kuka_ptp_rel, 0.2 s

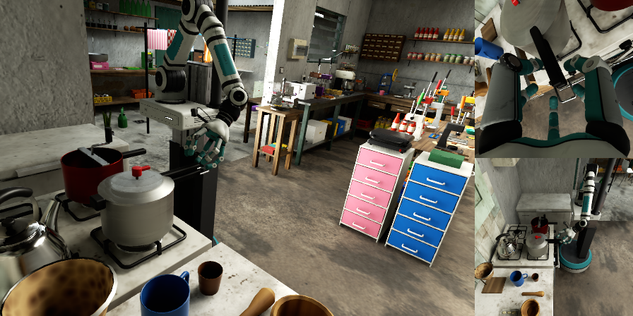R joints -82 28 114 -62 51 -54, 302 480 187, 70 0 -72, -72 -5 -69, 71, tips 0 -41 146, 37 -12 146, 27 36 146, -27 36 146, -37 -11 146. Torso joints 814. Camera 904 1140 552, -72 -59 -37, -66 75 9

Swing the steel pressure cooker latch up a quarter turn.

PTP_REL {A1 -2.48, A2 -0.23, A3 0.91, A4 -0.55, A5 2.47, A6 -1.56}
GRIP(85.3)
SET_thumb({thumb_x 0.0, thumb_y -4.6, thumb_z 0.1})
SET_index({index_x 4.7, index_y -1.5, index_z 0.2})
SET_little({little_x -4.2, little_y -1.5, little_z 0.2})
